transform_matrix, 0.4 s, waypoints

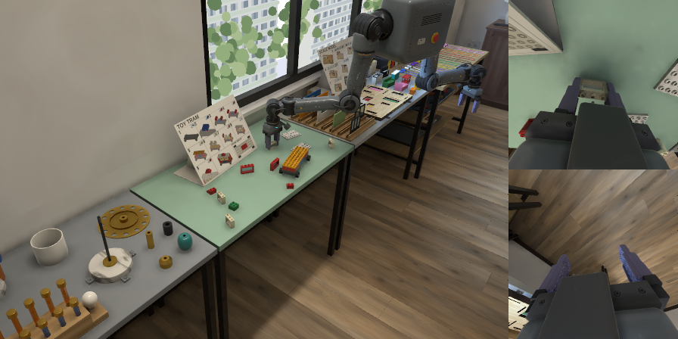R -55 -603 77, 0 0 -100, -97 26 0, 94. L 308 530 24, 0 0 -100, 11 -99 0, 47. Base. Camera -1162 1673 1080, 69 -48 -54, -57 -82 0
right matrix: -0.260 -0.966 0.002 -0.055 -0.966 0.260 -0.001 -0.603 0.000 -0.002 -1.000 0.077; gripper: 0.094
left matrix: 0.994 0.113 0.003 0.308 0.113 -0.994 -0.004 0.530 0.003 0.004 -1.000 0.024; gripper: 0.047
base: 0.000 0.000 0.000

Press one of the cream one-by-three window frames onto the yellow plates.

right matrix: -0.260 -0.966 0.002 -0.056 -0.966 0.260 -0.001 -0.603 0.000 -0.002 -1.000 0.077
left matrix: 0.987 0.164 0.005 0.278 0.164 -0.987 -0.003 0.538 0.004 0.003 -1.000 0.063; gripper: 0.037
